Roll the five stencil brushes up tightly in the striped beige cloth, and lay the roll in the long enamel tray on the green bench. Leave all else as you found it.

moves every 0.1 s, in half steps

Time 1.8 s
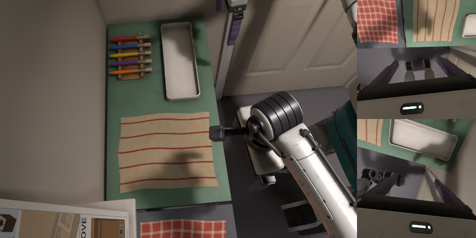C567 R532679408500600500481500598128e595634442 L534667297500600500481500598128e573612234

hold
hold
R499500496498502501500
R500502492496504499500
R500504485494506500500
R501506479494510500500
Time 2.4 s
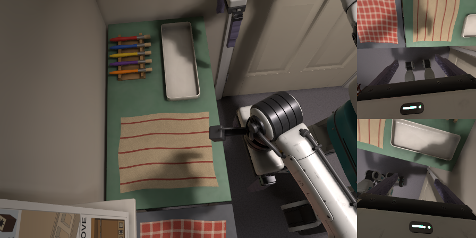C567 R532680406500600497485503599128e595634442 L534667297500600500481500598128e573612234

R501506473491514498500
R499506467487516497500
R500508461485518498500
R500508454482522496500
R501506450479526493500
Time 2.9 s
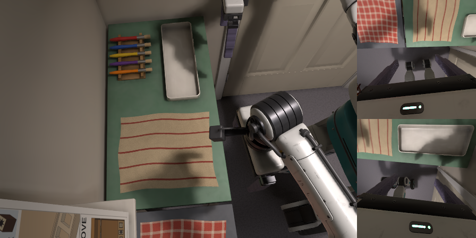C567 R532682396501599485501515599128e595634442 L534667297500600500481500598128e573612234

R502504446477528492500
R504502439477532490500
R505500434475536486500
R506496430473538483500
R505492426470540479500
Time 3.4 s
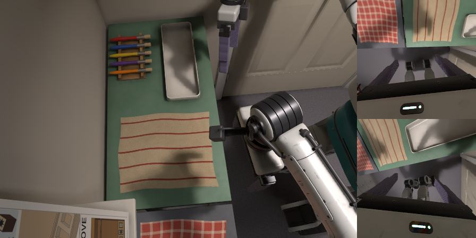C567 R534682377505591460538536585128e594635442 L534667297500600500481500598128e573612234

R507488426469544475500
R506484424469548469500
R504478422467550463500
R502472423466552457500
R499468426467554453500
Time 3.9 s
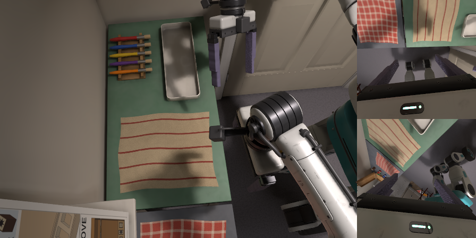C567 R535676357507573432582534545128e593636442 L534667297500600500481500598128e573612234

R495464429465554447500
R492458432465554439500
R487454435463556433500
R480454441464556429500
R472454451465554423500
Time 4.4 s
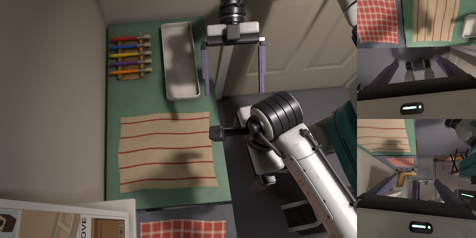C567 R531664339501544410598481492128e593637442 L534667297500600500481500598128e573612234

R464454460463552417500
R458458468462552411500
R452464476460550407500
R446472485459550403500
R440482493458548399500
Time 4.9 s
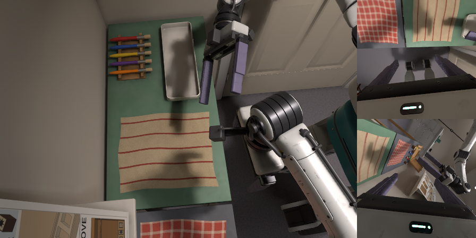C567 R520655332484518403546414476128e591638441 L534667297500600500481500598128e573612234

R436492503456546398500
R430502510453546395500
R422512519450548391500
R416522525446552390500
R416528527448552398500
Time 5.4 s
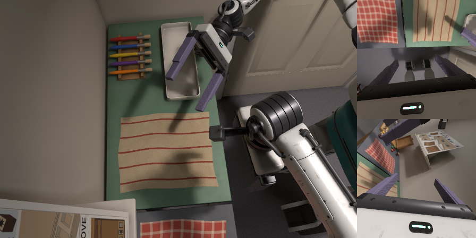C567 R497658336448508415441424529128e590639441 L534667297500600500481500598128e573612234

R424532527456548412500
R438538523466544426500
R453548517473540431500
R468560513479536431500e476486488
R482572511485534429500e471492483
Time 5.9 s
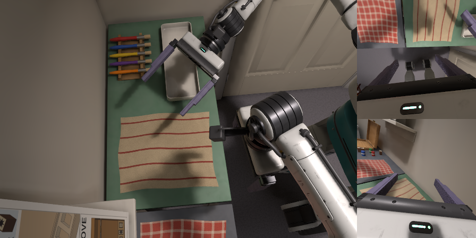C567 R484671341431530434429488569128e583636438 L534667297500600500481500598128e573612234

R497582511491534430500e474498486
R507574517502532439500e473500484
R513560524511526449500e475498484
R516548527516522458500e477498485
R520542530517520462500e477504485
